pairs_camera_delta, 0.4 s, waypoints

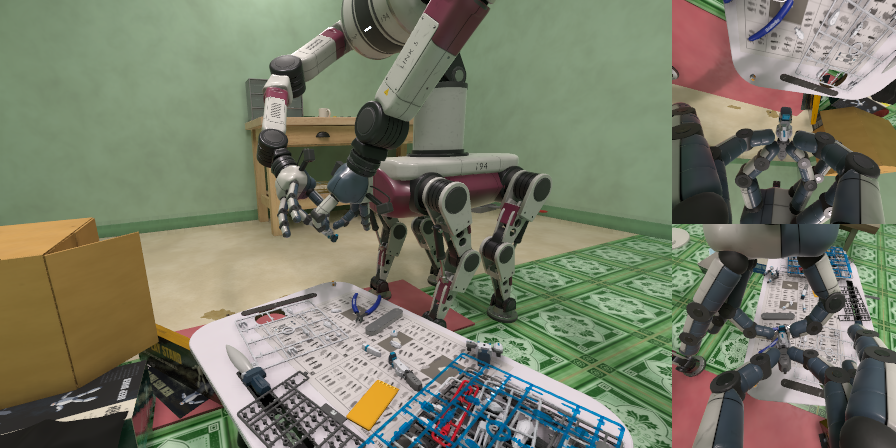R -36 -6 696, 51 76 -40, -69 8 -72, 6, tips 0 -13 144, 23 78 145, 0 11 146, -23 78 145. L -13 11 677, -40 77 50, -67 12 -73, 19, tips 0 19 129, 23 -99 132, 0 -17 131, -23 -102 129. Camera 608, -3 -97 -24

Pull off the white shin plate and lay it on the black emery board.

R: grip=-6 thumb thumb_x=+0 thumb_y=+19 thumb_z=-9 index index_x=+0 index_y=+0 index_z=+0 middle middle_x=+0 middle_y=-29 middle_z=-16 | L: position x=-2 y=+2 z=+2 rotation rx=+0.6 ry=-1.4 rz=-0.7 grip=-1 thumb thumb_x=+0 thumb_y=-1 thumb_z=+0 index index_x=+0 index_y=-5 index_z=-4 middle middle_x=+0 middle_y=+0 middle_z=+0 ring ring_x=+0 ring_y=+0 ring_z=+0
